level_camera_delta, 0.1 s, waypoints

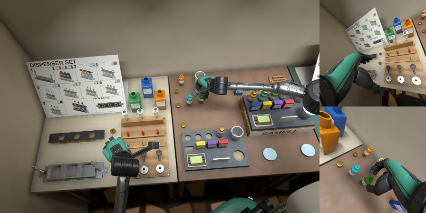R 151 971 629, 0 100 0, -31 0 95, 38, tips 15 21 124, 24 72 126, 6 74 125, -10 40 66, -21 39 59. L -174 815 271, -1 100 0, 53 1 -85, 96, tips 15 12 123, 21 -106 124, 4 -106 125, -13 -107 122, -28 -104 102. Base. Camera 1056, -5 87 50, 100 6 0

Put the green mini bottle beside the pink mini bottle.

R500515499499500501493t500507499i499496499m500496499r500500499l500500500 L500500500500500499500 B500500500
